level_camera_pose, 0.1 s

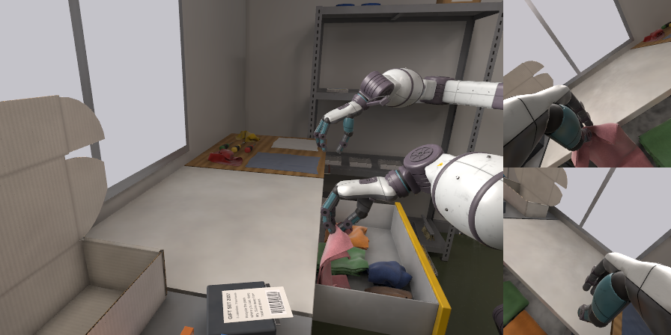R 290 281 1097, -10 99 0, -99 -10 3, 32, tips 21 32 153, 30 84 155, 6 84 155. L 226 392 723, -28 96 8, 92 29 -25, 0, tips 18 -51 151, 30 -70 154, 6 -71 154. Base. Camera 1273, 0 31 95, 100 -1 0
R572570524490599500401490503032t500500500i500500500m500500500 L556598431472596508592529475000t500500500i500500500m500500500 B500500500

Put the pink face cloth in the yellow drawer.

Lt506480491i499516493m500509496
